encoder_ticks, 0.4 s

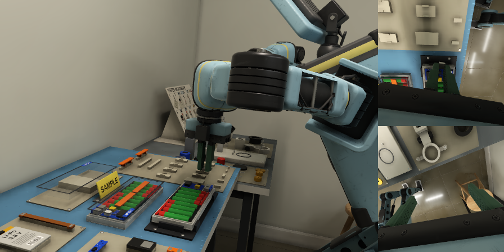R joints 133 -4 75 115 72 99 67, 305 -546 205, 0 0 -100, 0 -100 0, 110. L joints 139 69 -111 133 -87 83 -31, 382 297 70, 0 -1 -100, -100 6 0, 11. Torso joints 351. Base. Camera 80 1151 341, 38 -91 -18, -91 -40 9
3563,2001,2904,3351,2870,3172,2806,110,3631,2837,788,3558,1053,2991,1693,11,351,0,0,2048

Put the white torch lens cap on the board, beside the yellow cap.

3563,2001,2905,3351,2870,3171,2806,110,3613,2906,780,3546,1018,2996,1747,6,351,0,0,2048
